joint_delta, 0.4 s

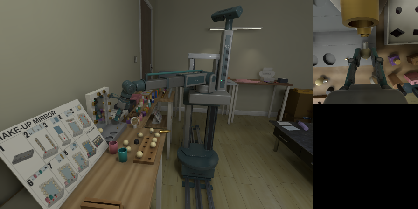R joints 42 90 153 165 -17 -75 50, 627 -609 79, 0 -39 -92, -100 0 0, 26. Torso joints 573. Base. Camera 1605 -189 492, -94 -15 -29, -16 99 1

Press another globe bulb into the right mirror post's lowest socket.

R502500501501500501498474 B500500500
